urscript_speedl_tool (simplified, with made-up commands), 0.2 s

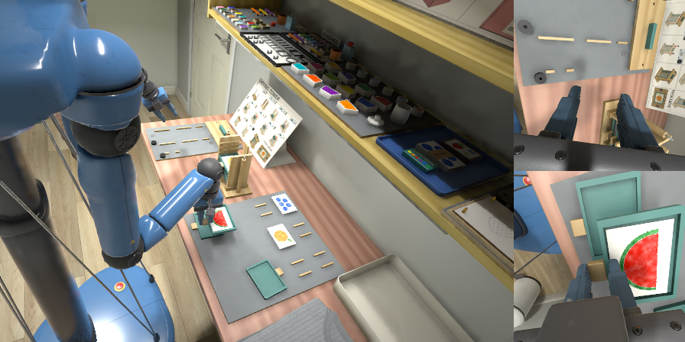R -35 858 732, 1 100 -1, 93 0 38, 25. L -250 744 1174, 44 85 29, 82 -51 25, 46. Base. Camera 954, 11 64 76, 99 -17 0

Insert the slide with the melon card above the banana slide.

right: speedl(in_tool([0.236, 0.026, -0.046, 0.00, 0.00, 0.00]), a=5)
right: rq_move(203)
left: speedl(in_tool([0.000, 0.000, 0.000, 0.00, 0.00, 0.00]), a=5)
left: rq_move(131)
set_base([0.000, 0.000, 0.00])
